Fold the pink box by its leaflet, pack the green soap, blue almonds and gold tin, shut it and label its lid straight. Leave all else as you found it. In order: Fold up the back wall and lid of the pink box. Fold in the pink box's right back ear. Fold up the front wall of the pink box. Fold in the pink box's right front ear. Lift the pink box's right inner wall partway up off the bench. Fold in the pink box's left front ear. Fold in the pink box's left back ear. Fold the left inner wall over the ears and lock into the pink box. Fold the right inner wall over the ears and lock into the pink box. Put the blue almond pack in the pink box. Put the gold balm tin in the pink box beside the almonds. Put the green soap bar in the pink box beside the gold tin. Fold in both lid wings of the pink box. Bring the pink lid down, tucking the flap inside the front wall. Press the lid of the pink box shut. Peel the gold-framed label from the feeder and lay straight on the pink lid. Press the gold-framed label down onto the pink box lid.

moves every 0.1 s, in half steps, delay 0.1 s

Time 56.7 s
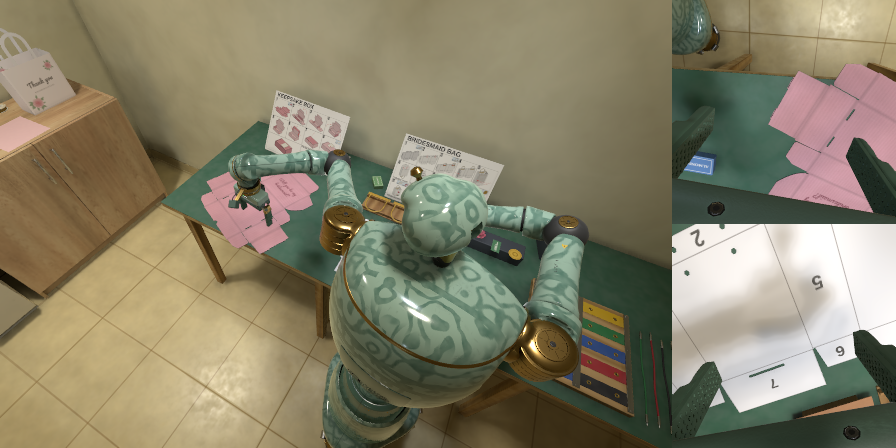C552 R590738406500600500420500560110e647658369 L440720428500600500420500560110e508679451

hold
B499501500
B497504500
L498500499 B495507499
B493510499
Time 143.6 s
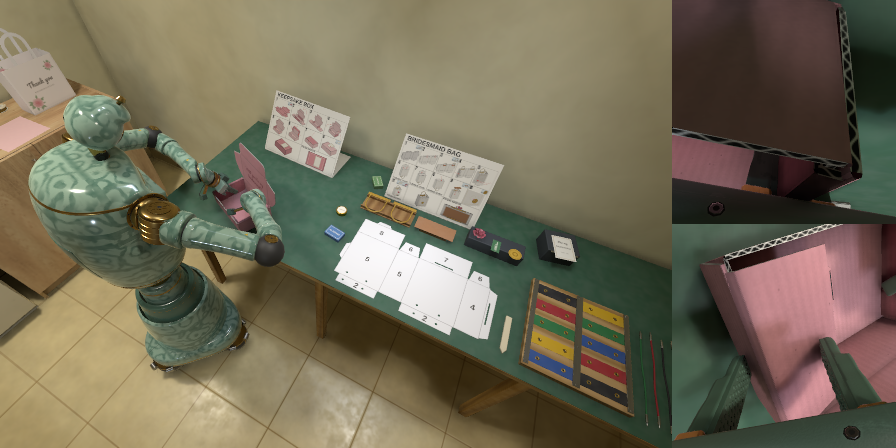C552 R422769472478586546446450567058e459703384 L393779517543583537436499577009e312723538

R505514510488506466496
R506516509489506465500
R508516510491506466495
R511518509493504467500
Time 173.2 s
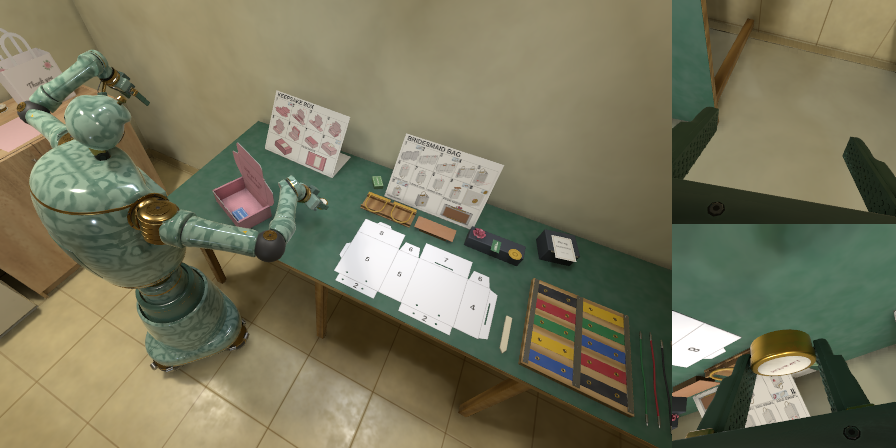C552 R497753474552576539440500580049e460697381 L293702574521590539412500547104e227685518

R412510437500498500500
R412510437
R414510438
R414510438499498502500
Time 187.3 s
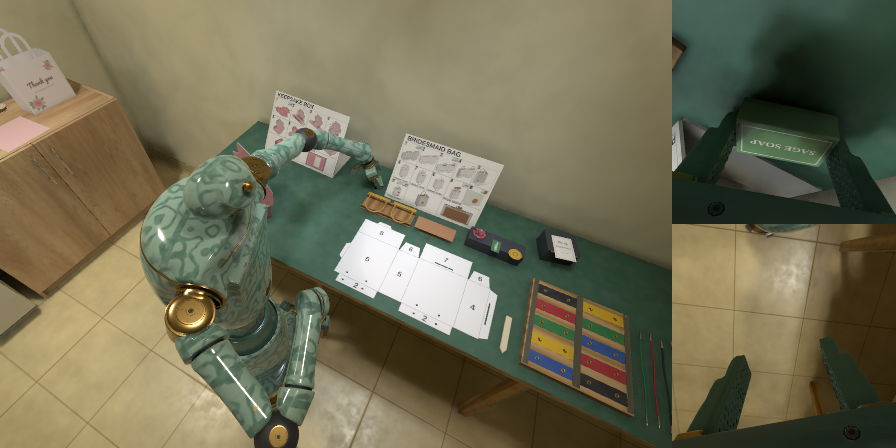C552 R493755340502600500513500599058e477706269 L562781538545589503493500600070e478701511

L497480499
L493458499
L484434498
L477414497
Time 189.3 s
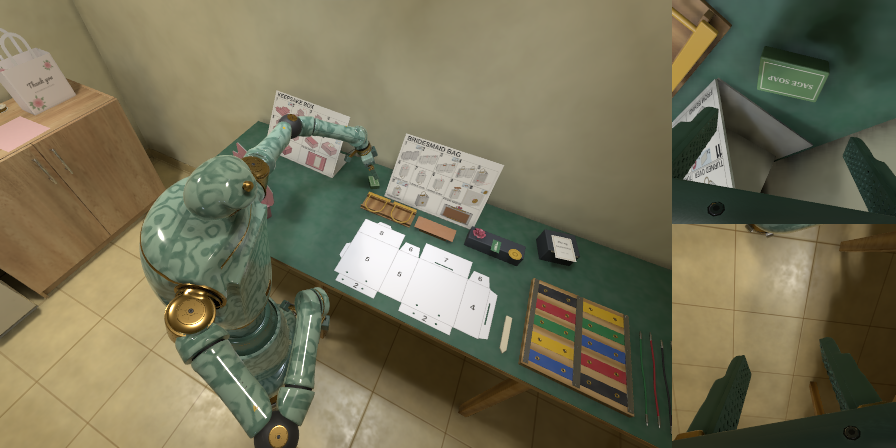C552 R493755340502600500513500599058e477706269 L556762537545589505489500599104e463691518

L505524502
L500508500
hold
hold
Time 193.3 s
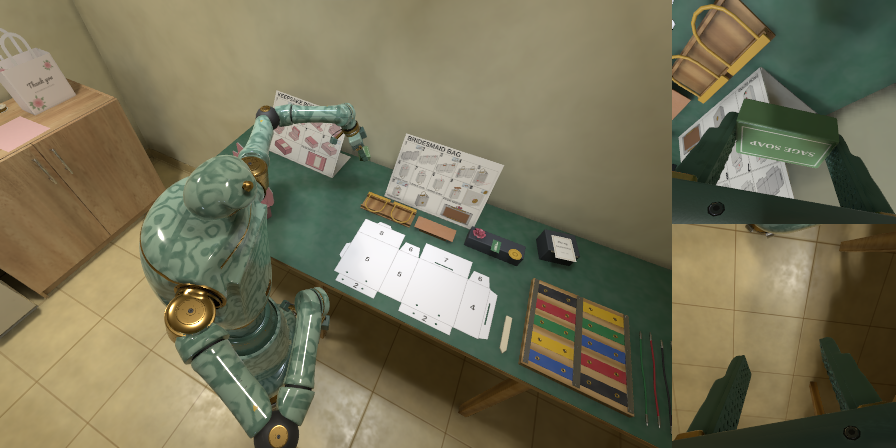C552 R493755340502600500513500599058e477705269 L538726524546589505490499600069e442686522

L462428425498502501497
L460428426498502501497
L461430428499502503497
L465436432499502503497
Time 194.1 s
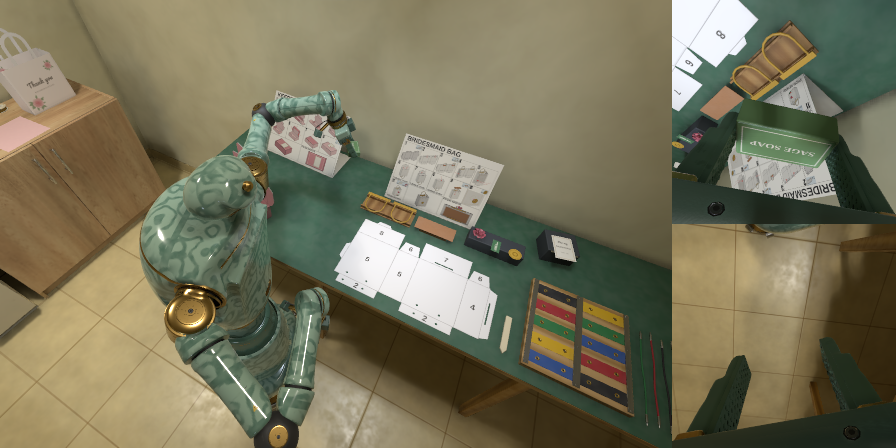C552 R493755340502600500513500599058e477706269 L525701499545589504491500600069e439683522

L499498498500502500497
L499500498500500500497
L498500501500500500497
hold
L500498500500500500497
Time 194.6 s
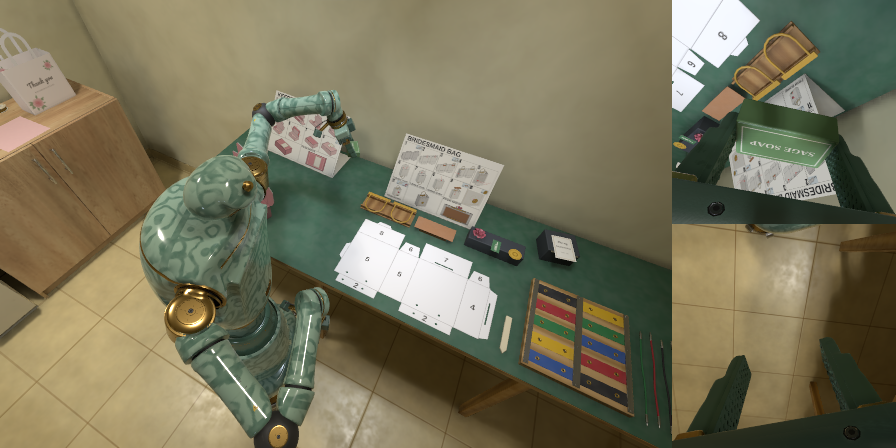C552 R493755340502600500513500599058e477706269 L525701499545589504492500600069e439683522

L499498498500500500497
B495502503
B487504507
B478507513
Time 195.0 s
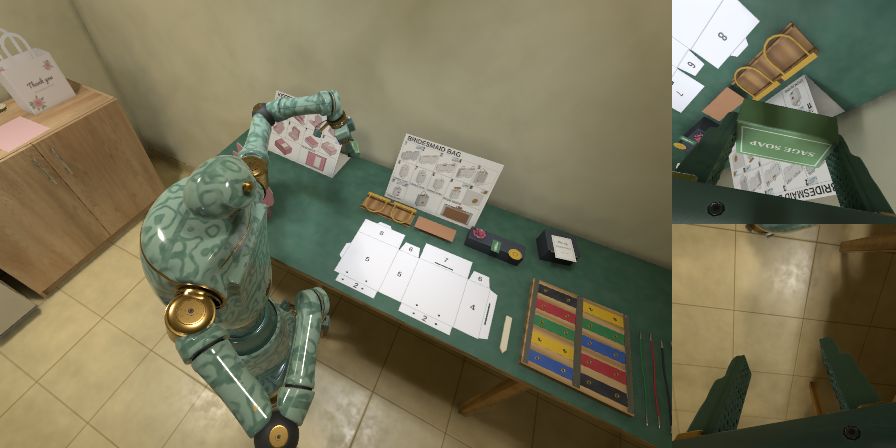C552 R493756340501600500512500599058e477706270 L524701499545589504492500600069e438682522

L493496503499500498497 B469510518
L496498502499500498497 B461512522
L496498502500500500497 B455514525
L496498501500500500497 B450516528
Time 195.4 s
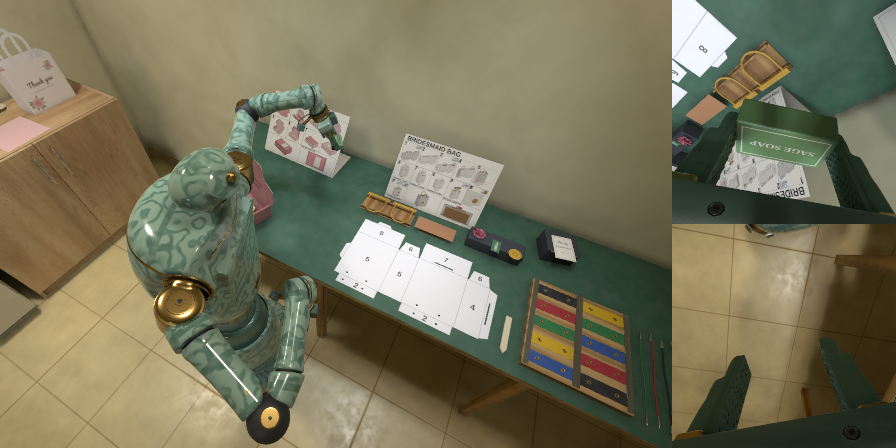C552 R483755350501600500507500600058e471706279 L506701511545589506486500599069e419682529

B447516530
L496498501500500500497 B445517532
L497498497500500500497 B446517531
L499498498500500500497 B447516530
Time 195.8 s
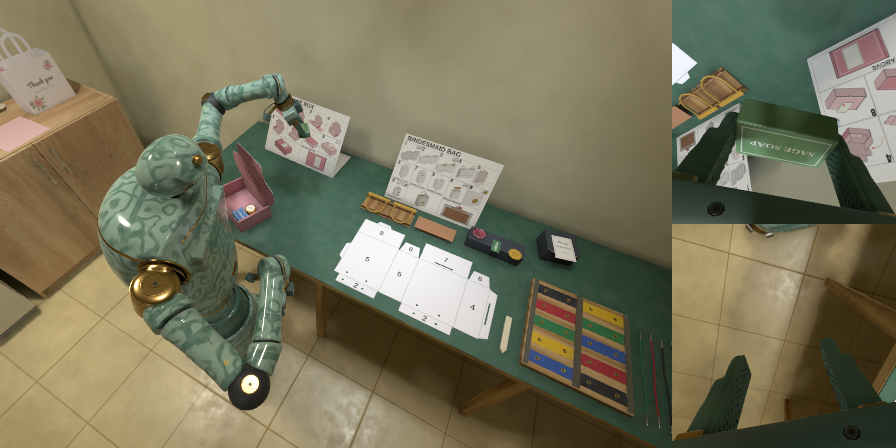C552 R466755364502600500499500600058e458705294 L476701526544589510479500598069e384682539

L500498500500500500497 B450515528
L500498498500500500497 B455514526
L502500498500500500497 B461512523
L502500500500500500497 B468510518
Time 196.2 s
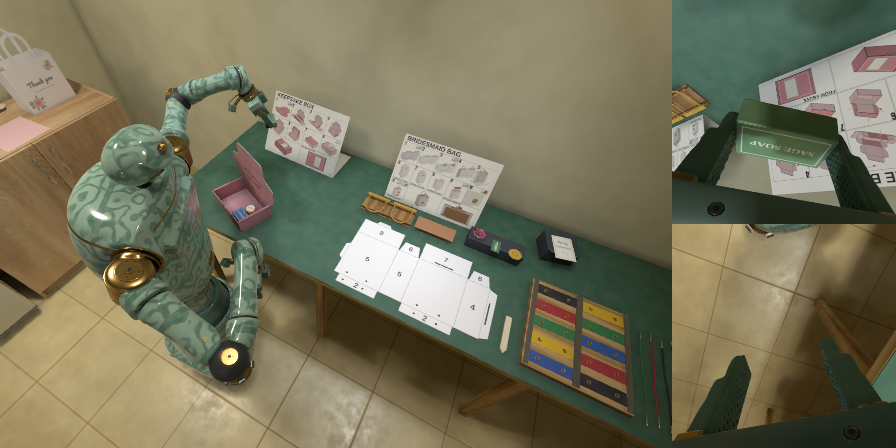C552 R446755379502600500490500600058e444705308 L440701541543589514470500595069e349682544

L504498497500500500497 B477508513
L504498497500500500497 B486505508
L504500499500500502497 B494502505
L502500500500500502497 B496502509
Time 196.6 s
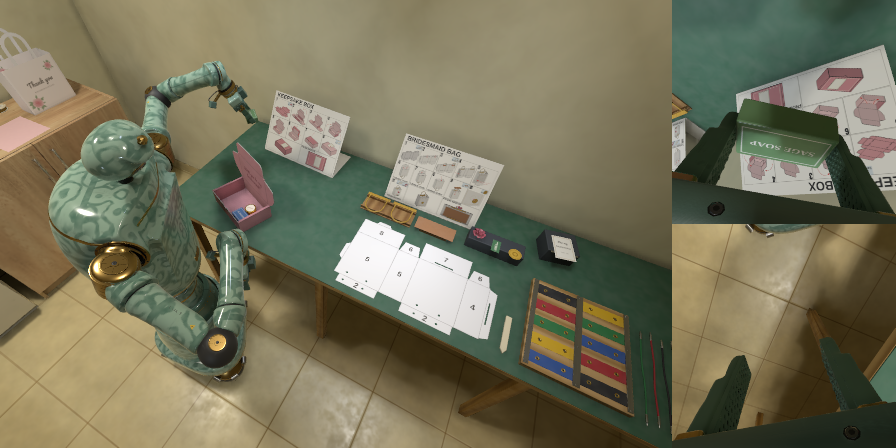C552 R434755386502600501485500599058e438705314 L420701547543589516465500594069e332682546

L502500498500500500497 B491505521
L496498501500500498497 B483509536
B477513549
B473516558
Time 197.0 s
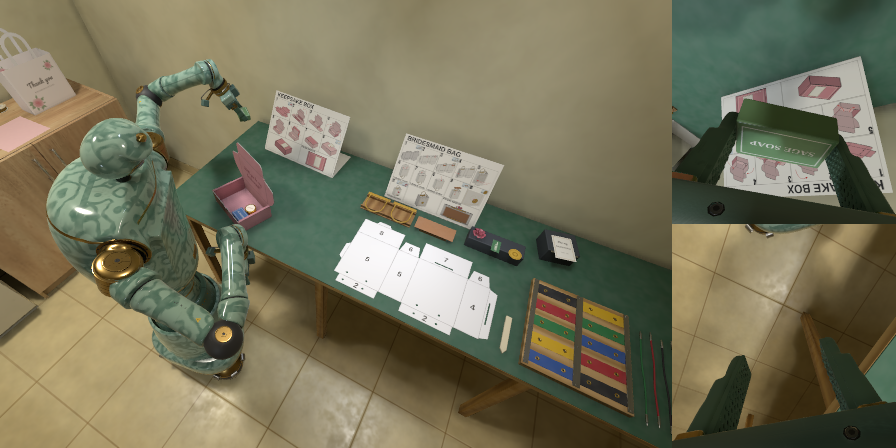C552 R431756393501600501479499598058e439706321 L407701553541589519459500591069e319682547

L498500500500500500497 B469517565
L500500498500500500497 B467517570
B466517572
L496496498500500500497 B467517570
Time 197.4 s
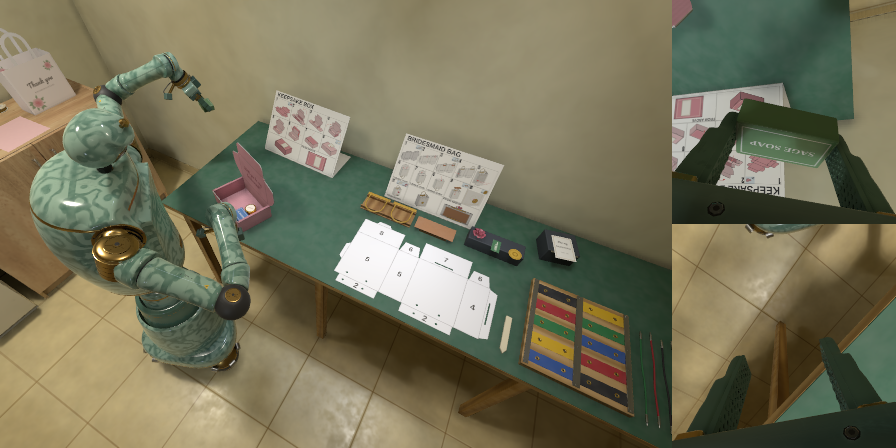C552 R417755415501600501460500592058e440706346 L363701568537589526442500581069e277682544

L500498500500500500497 B470516564
L502498498502500500497 B474514556
L503498497502500501497 B479512546
B485509533
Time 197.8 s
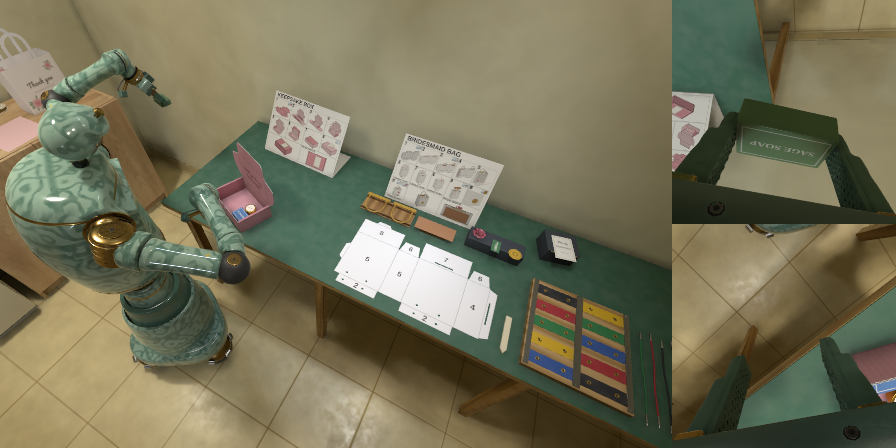C552 R400755434501600501442500582058e436705371 L316701573531589533427500568069e237682532

B491505519
L504500500499500502497
L504498500499500502497
L503498499500500500497
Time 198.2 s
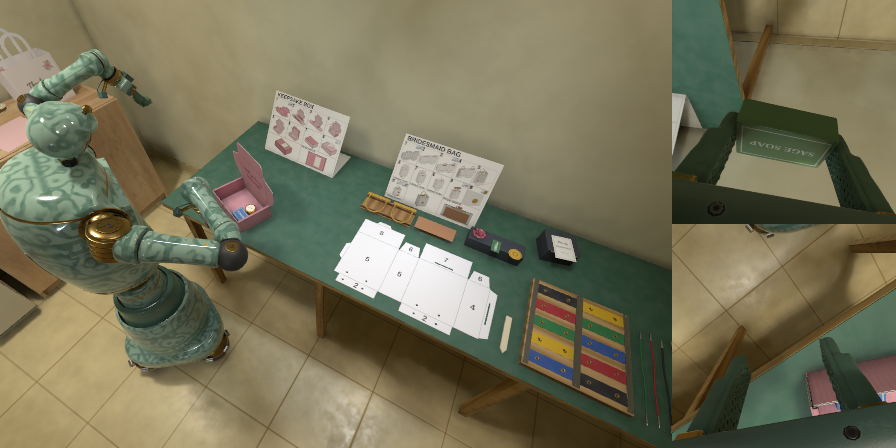C552 R393755439501600501437500578058e433705379 L299701572529589535422500563069e224682526

L498500499500498500497e501506503
L496500499500498500497
hold
L500498500
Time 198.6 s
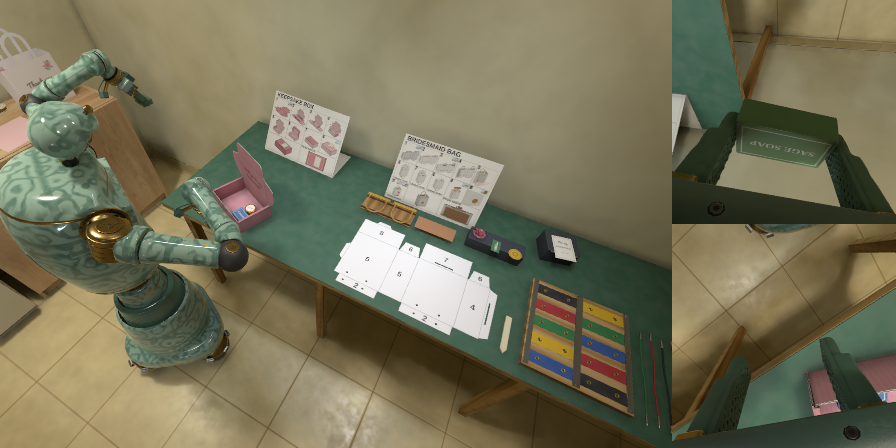C552 R393755439501600501437500578058e433705379 L300701572529589535422500563069e225683527

L500498500500502500497
L498498499500502500497
L498498499500500500497
R504496501500496500500 L504502495500500500497
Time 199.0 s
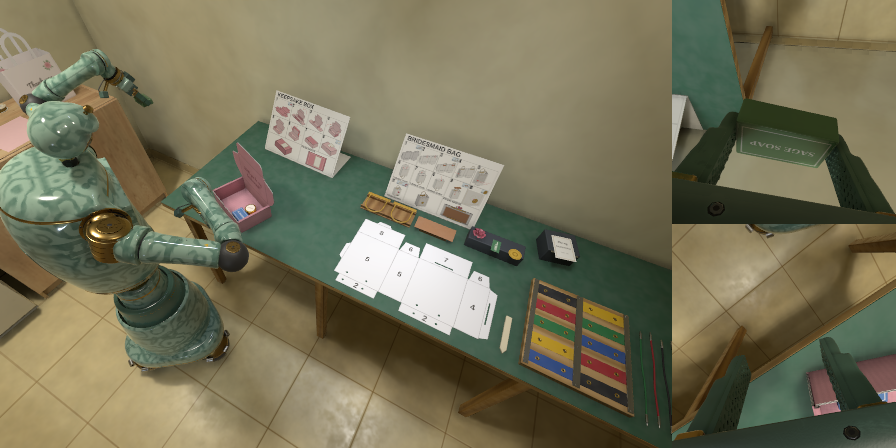C552 R393755439501600501437500578058e433705379 L300701572529589535423500563069e225683527

R517490507503486499500 L515508489
R533484513507476499497 L530516478500502500500
R551476523511462500500 L552528462500504500500
R562468529511452500500 L567538451500504500500
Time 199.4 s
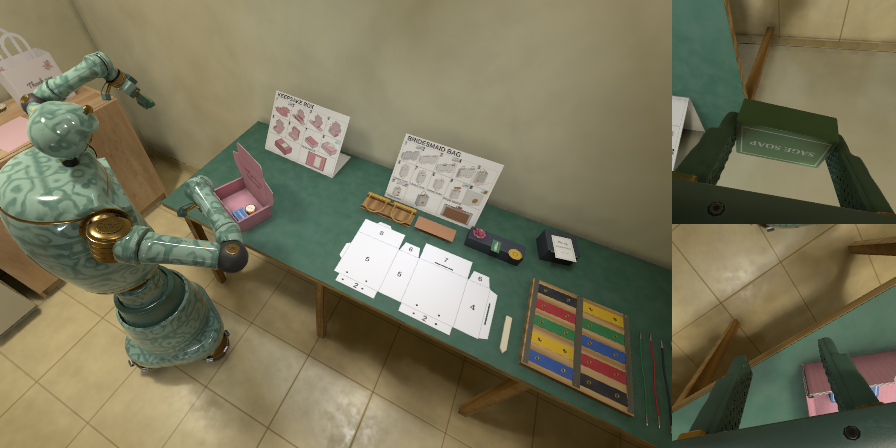C552 R397753441501600504430498571055e433705377 L304703570529589535423500564069e226683528

R564466528512450498500 L575544446500504500500
R564466528513448499500 L575546446498506499500
R564466530513448499500e497512492 L576544444
R564466530512448496497e497512503 L576544444500504500500
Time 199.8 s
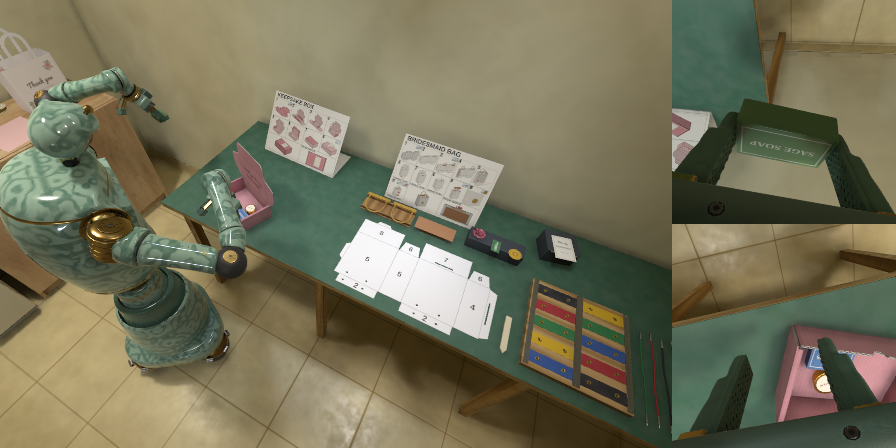C552 R411746447498599513408493539055e433705372 L320713559530589534425500566069e235684535

R562466533512448496497e499508513 L576544444500506500500
R561468535513448499500 L576544444
R557468540513450499500 L575544446501504498500e590520534
R553468545512450496500 L576544444501506498500e588520528
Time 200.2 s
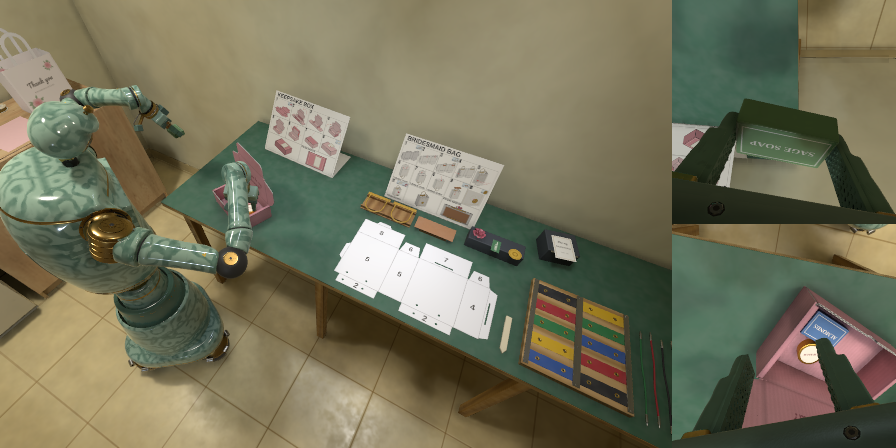C552 R424740454493598519400492505052e433707375 L335722548530589533427500568069e252688545

R551470550514448497500 L574544443500506500500
R549472554514448497497 L573544445498506499500
R549472554512448496500 L575544446
R543474549512454496500 L576544444500504500500
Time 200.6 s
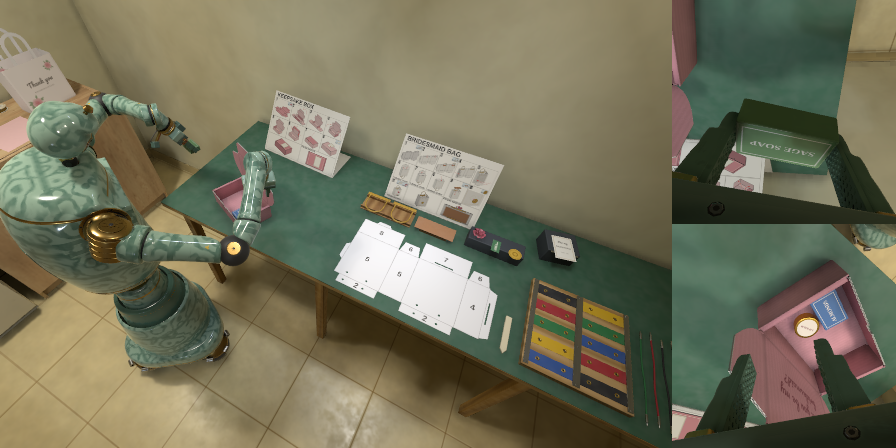C552 R436733464484596524406493466049e432707387 L352732536532589532429500571069e273694550

R530480538510466497500 L576544444500506500500
R518486524506478496500 L576544444
R508494512503490497500 L573544445501504498500
R501498503 L575542446501506498500
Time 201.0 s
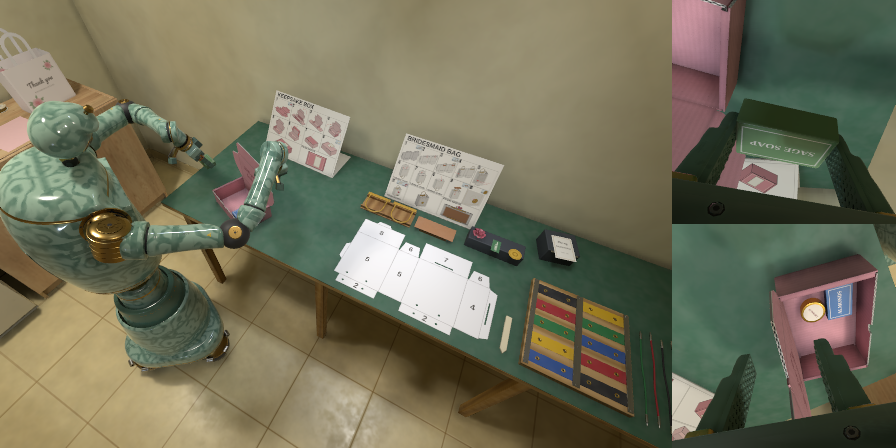C552 R445728474477594526422498437049e431704399 L372744522533589531432500573069e296701548

L575544446500506500500
L575542446498504499500
L572542449499504497500
L563536456501504498500
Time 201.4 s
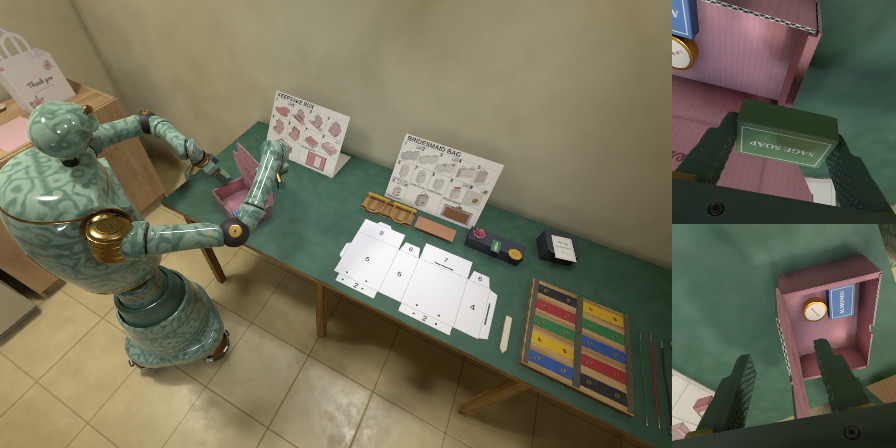C552 R445728475477594526423499436049e430704399 L389754510534589529434500575069e315708540

L545524468500504500500
L526514483
L509506493
hold
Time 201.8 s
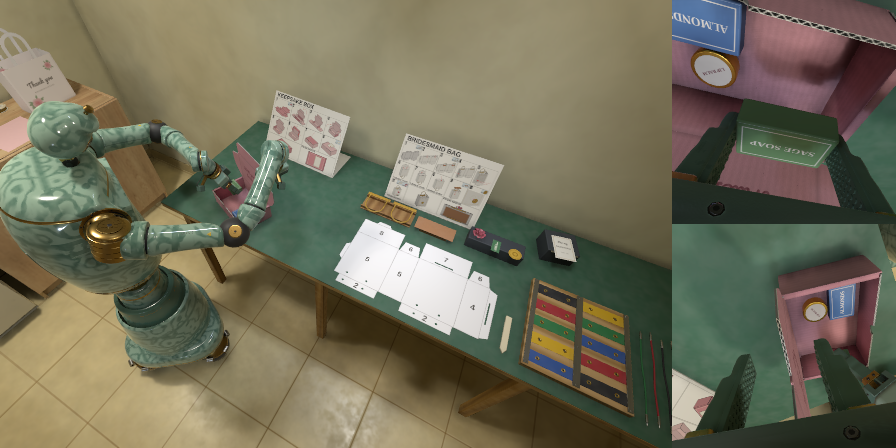C552 R445728474477594526423499436049e430704399 L399760503534589529436500577069e324712533

hold
L499498502501500498497
L499498502501500498497
L498498499500500500497
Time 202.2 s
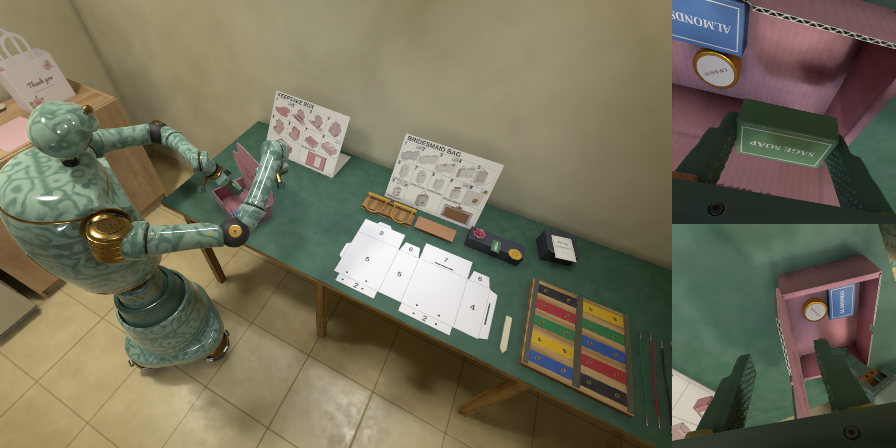C552 R445728474477594526423499436049e430704399 L400760503535589529436500577069e324713532

L498498499500500500497
hold
R500496500
L498498499500500500497
L498498499500500500497
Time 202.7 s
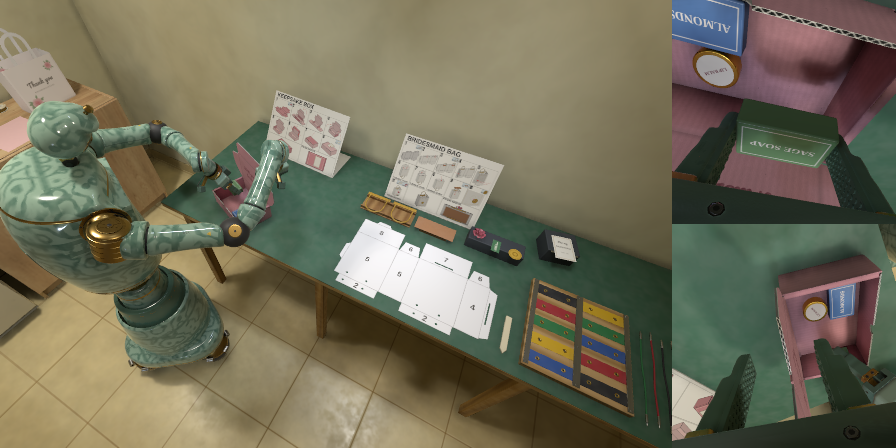C552 R445728475478594526423499436049e431704399 L400760503535589529436500577069e324713533

L500498500500500500497
L500500500500500500497
L498500499500500500497
L500508500500500500497
L503520503500500500497
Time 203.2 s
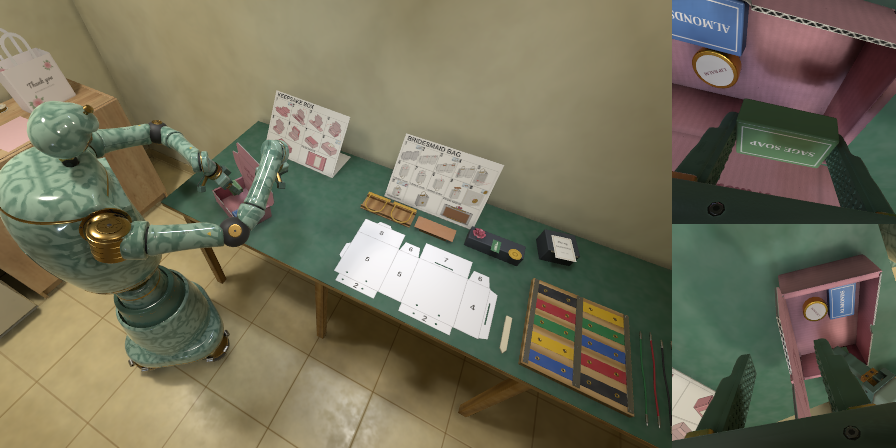C552 R445728475477594526423499436049e430704399 L400760503535589529436500577069e324713533

L509540506500500500497
L512556509500500500497
L510566508500500500497
L507564505501500498496
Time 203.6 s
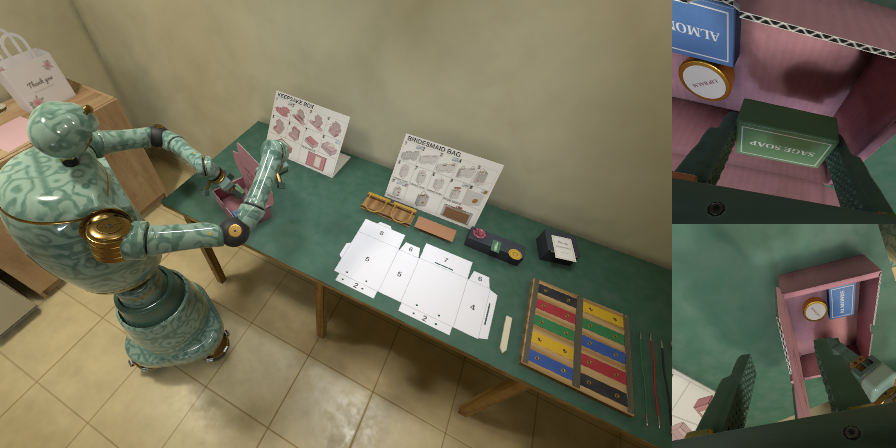C552 R445728475477594526423499436049e430704399 L401769504535589529436500577069e324717531

L502548501501500498508
L498530499500500500510
L498514499500500500509
hold
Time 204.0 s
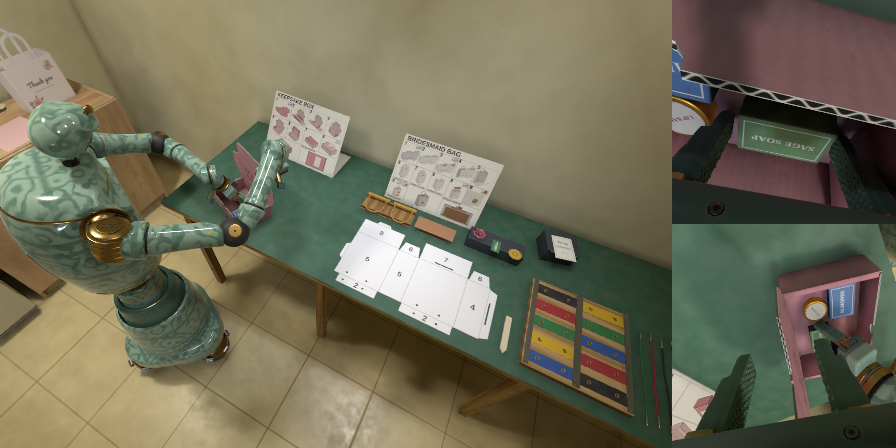C552 R445728475477594526423499436049e430704399 L402779505535589529436500577079e323723528

hold
hold
hold
L493484495
L487464490
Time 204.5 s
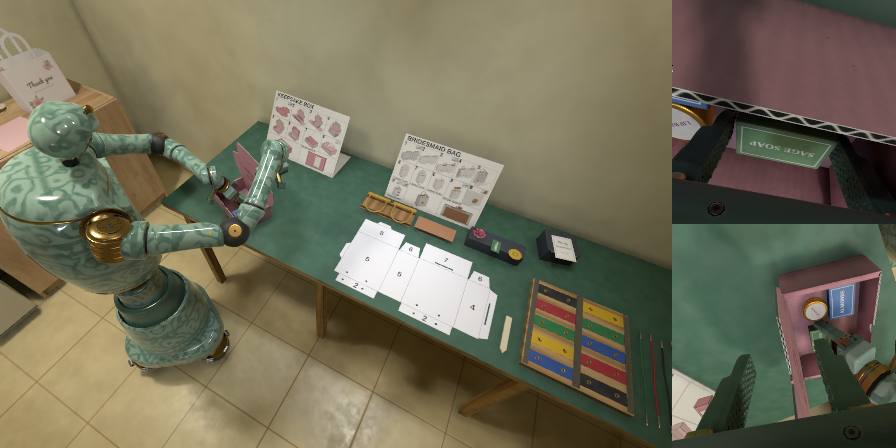C552 R445728475477594526423499436049e430704399 L402780505535589529436500577078e323723528

L482438486
L480418486500502500500
L477412493499506502500
L473416502499512502495
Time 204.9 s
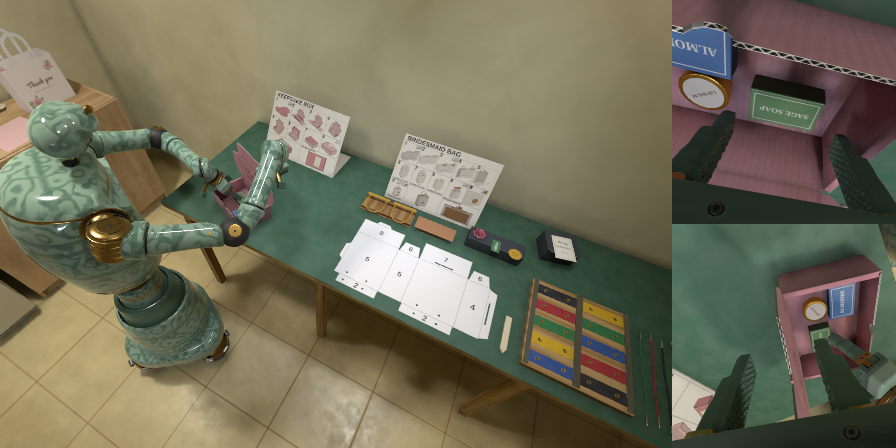C552 R445728475477594526423499436049e430704399 L398765502536589528437500578078e322718531

L467432519501530503500
L461444532500546504496
L458452541500552504500
L457456543500554504496
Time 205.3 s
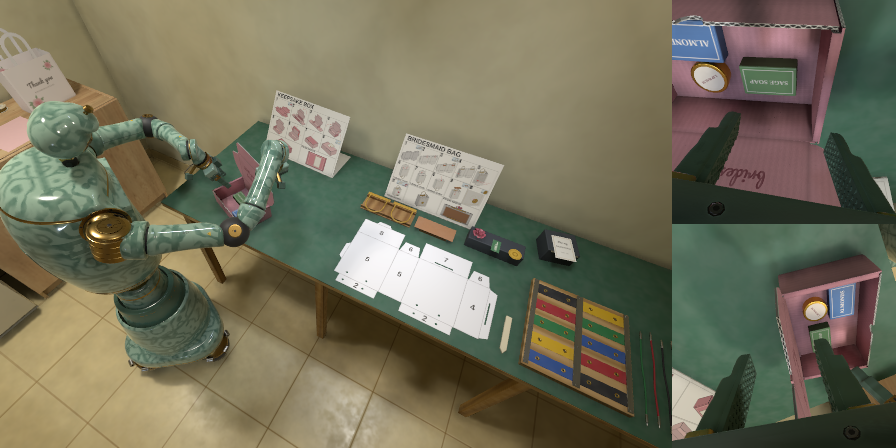C552 R445728475477594526423499436049e430704399 L391751507540590519459499591070e314710539

L457458543500552504500
L457458543500552504496
L466458542500554504500
L479460541500554504497
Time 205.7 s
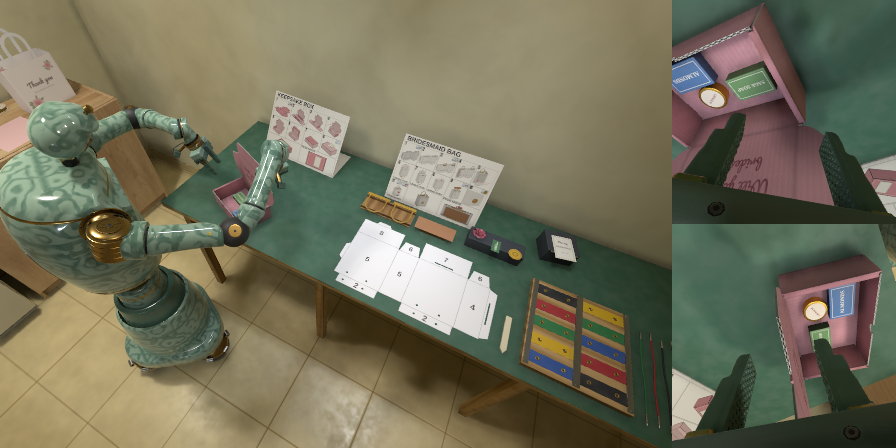C552 R445728475477594526423499436049e431704399 L382743515541591505494498600062e297705547

R500500500 L498464538500552504500
L516468536500552504496
L535472536500552504500
L548472536502552505496
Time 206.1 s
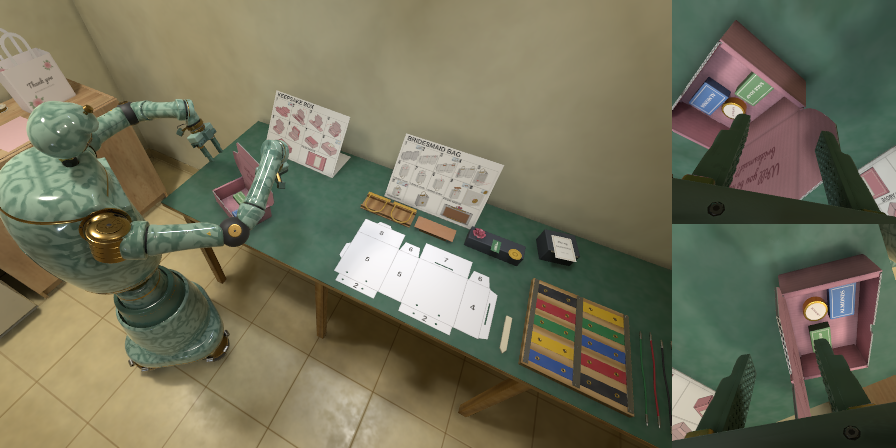C552 R445728475478594526423499436049e430704399 L382734525535593486539499592055e294702548

L557474536503554503500
L558476534501552503500
L546480525501540503500
L530486516502526501500
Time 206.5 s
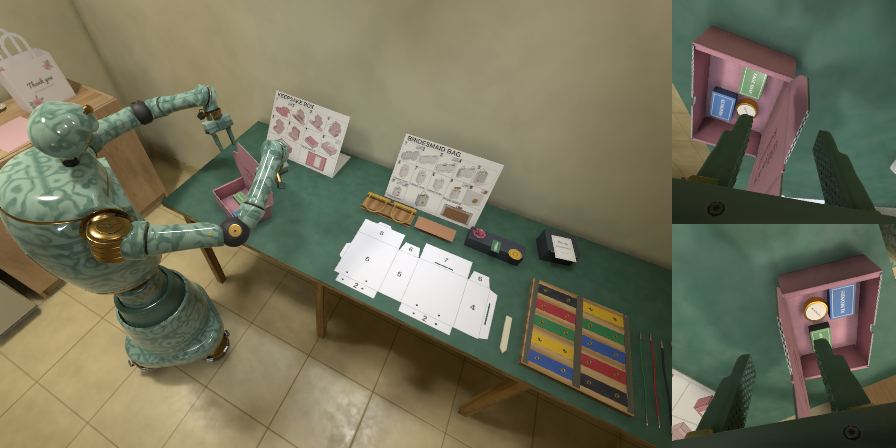C552 R445728475478594526423499436049e430704399 L394729533524594474571501570051e310698545

L514494508502514501500
hold
hold
hold
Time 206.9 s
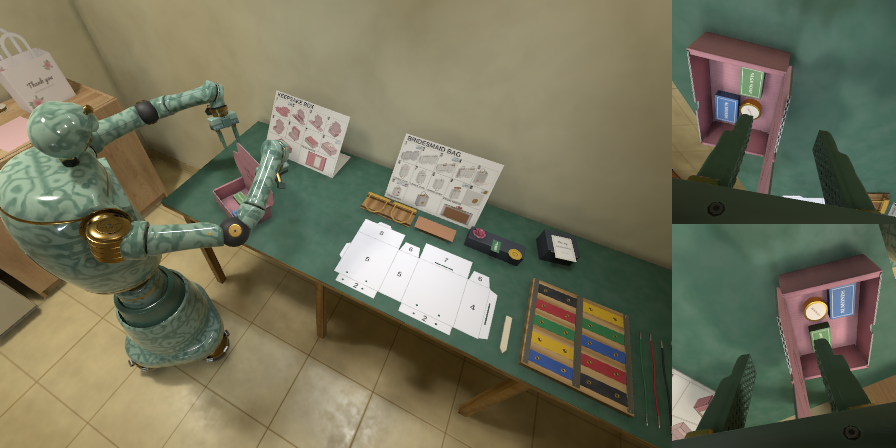C552 R445728475478594526423499436049e430704399 L397728535520594473578502563051e317696542

hold
R495512502 L501510496501500498496
R491526507500500500489 L506526491501500498487
R489542511e488536508 L510542487
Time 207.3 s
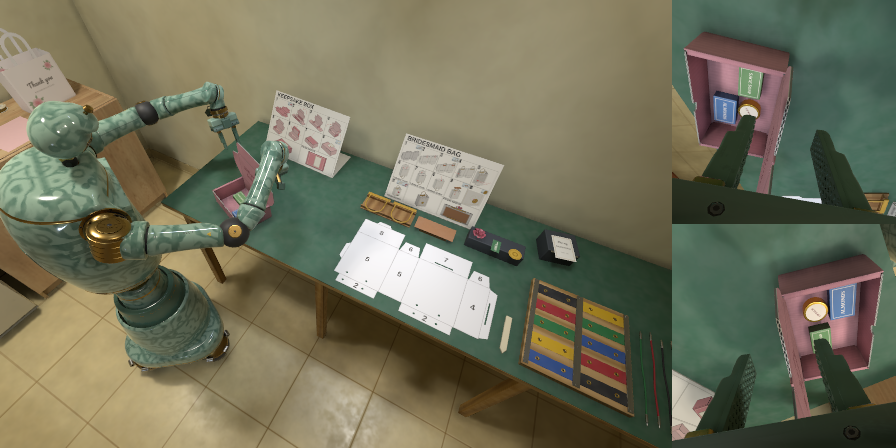C552 R445730475477594526423499436049e430704399 L397729534521594473577501563038e317696542

R488552515501500498482 L511552483500500500482
R488548515 L510548485
R490536509500500500500 L507536488
R492518503 L503520493
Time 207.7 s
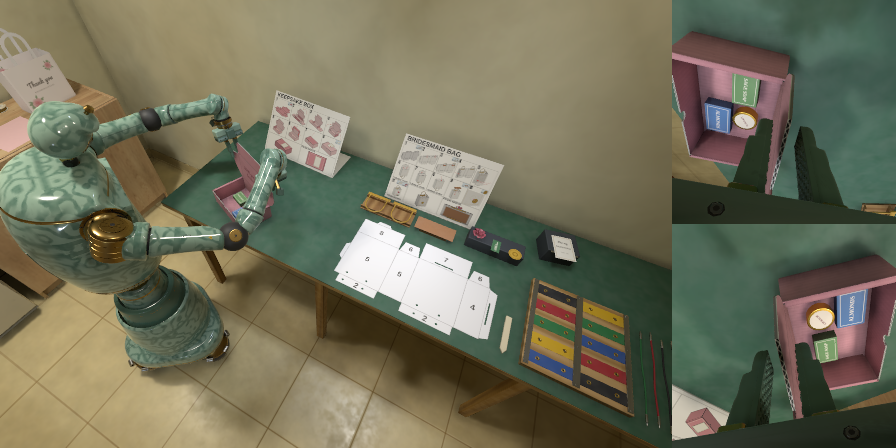C552 R443740478478594526423500436020e428712401 L400739531521594473577501563020e318703540

R497504501500500500480 L501506498500500500480
hold
R498498499501502498500 L498498499501496498500
R491498494503520497500 L492498493503478497500
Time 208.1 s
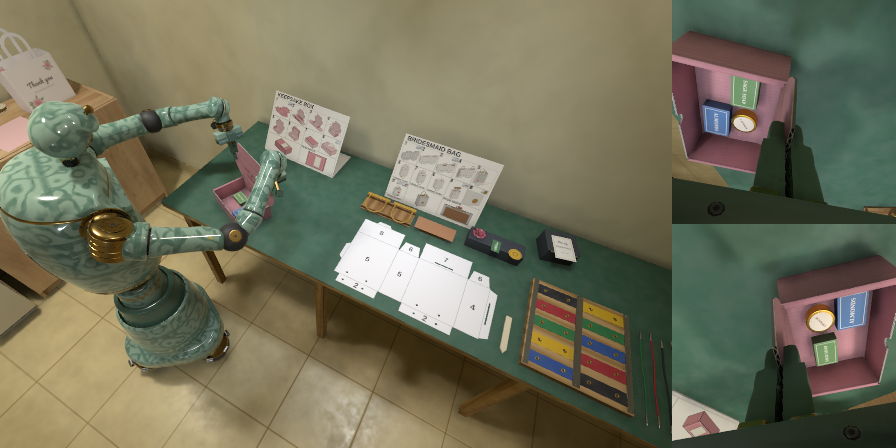C552 R442742479478594526423499436002e427713402 L400742531521594473578501563002e318704539

R485500490507538494500 L487498489504462495500
R481500488507546494500 L484498485505454493500
R483500489509548495500 L485500483503452493500
R482502491509548495500 L487502484501452492500
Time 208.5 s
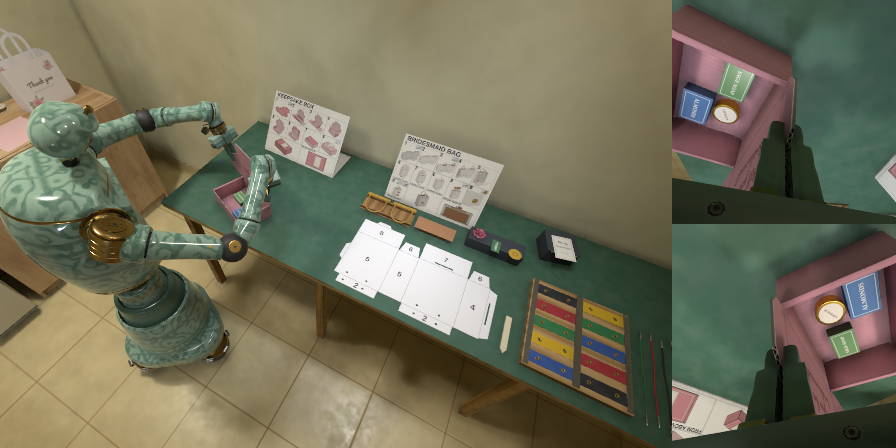C552 R439742477490593535408505461002e428717394 L398742528532593485556494583002e311706542

R482502491510546496500e495522470 L487502484501452492500
R481502493510546497500e493522475 L490500483501452492500
R483504495510548497500 L491502484499454491500
R483504495512546498500 L491504484499454491500
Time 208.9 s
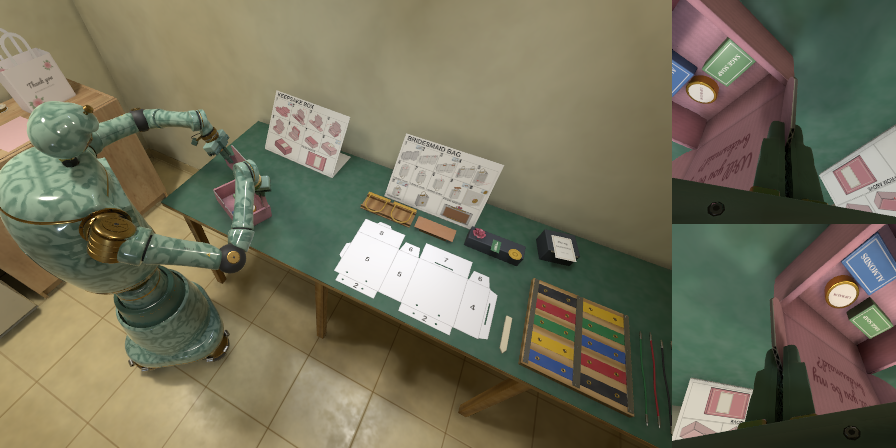C552 R435743475508591542401510497002e427721387 L395742525543590500522490597002e304706545

R482504497512546498500 L492504482499452491500
R484504498512546498500 L494504483497454490500
R484506498513546499500 L496504483497456490500
R483506500515546500500 L498504484498454488500
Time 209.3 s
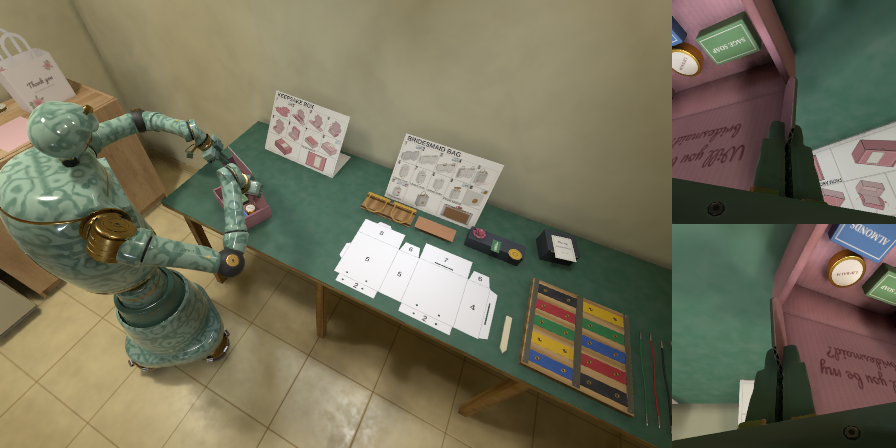C552 R432743474523587544405511529002e426724384 L394743522548587514490489599002e304707545

R482506502515544500500e486522514 L498504484496454488500
R484506502514544501500e483524521 L498506484494454489500
R485506505514544501500 L500506485494456489500e530516484
R485508505516544502500 L501506486494456487500
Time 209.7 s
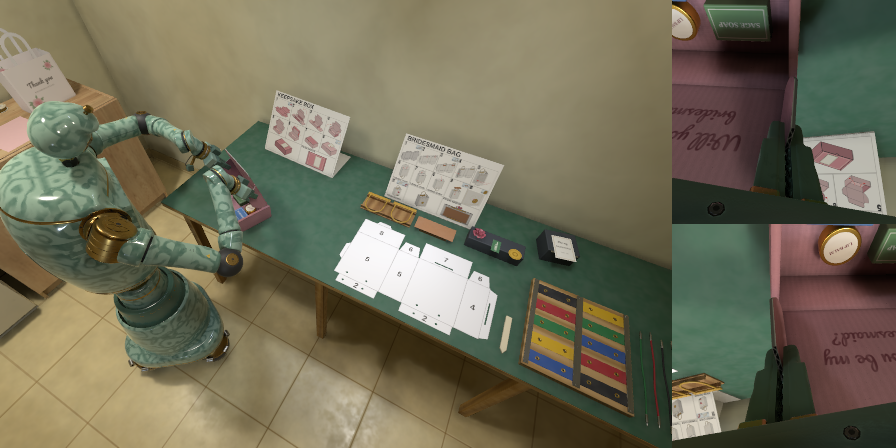C552 R428744474541581541424505564002e423728387 L393744518549581532451495587002e308709543

R486510503519542501500 L502508484495458485500
R484516498523528492500 L496514483504472480500
R481522493525514480500 L488520482514486475500
R479528487526504474500 L481526482520496471500
